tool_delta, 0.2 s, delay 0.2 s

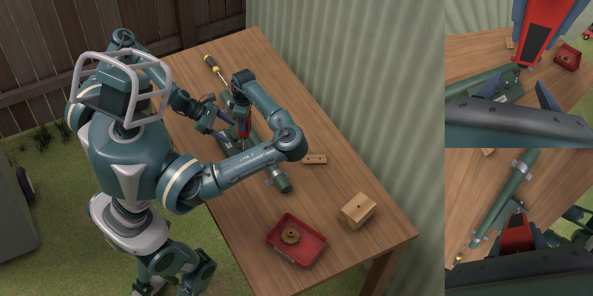R 32 1449 1207, 1 100 0, -25 0 -97, 42. L -19 1513 1225, 79 57 -21, -25 0 -97, 72. Base. Camera 1678, -2 80 61, 100 3 0

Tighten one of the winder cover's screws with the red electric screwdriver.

R501500502500500500490 L500501501500500500500 B500500500
